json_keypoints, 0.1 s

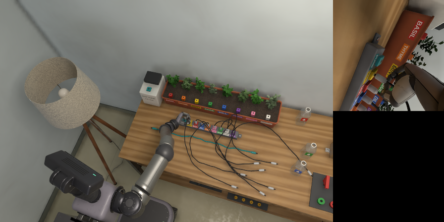R 672 -215 869, 33 -84 -43, 94 35 2, 0, tips 14 31 89, 16 43 91, 5 38 53, -8 36 47. Base. Camera 11 -541 2460, 37 28 -89, 34 -93 -15
{"arm": {"points": [632.7, -114.0, 920.6, 662.4, -218.4, 868.5, 681.1, -211.4, 868.8], "thumb": [14.4, 30.8, 89.0], "index": [16.0, 43.1, 91.0], "middle": [5.3, 37.7, 52.6], "ring": [-8.4, 36.1, 47.0]}, "base": [0.0, 0.0, 0.000]}

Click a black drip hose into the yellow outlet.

{"arm": {"points": [632.0, -115.9, 907.2, 661.3, -220.3, 854.8, 680.0, -213.1, 854.9], "thumb": [17.5, 48.1, 79.5], "index": [20.3, 25.9, 78.1], "middle": [5.3, 37.6, 52.5], "ring": [-8.4, 36.2, 46.9]}, "base": [0.0, -0.1, 0.000]}
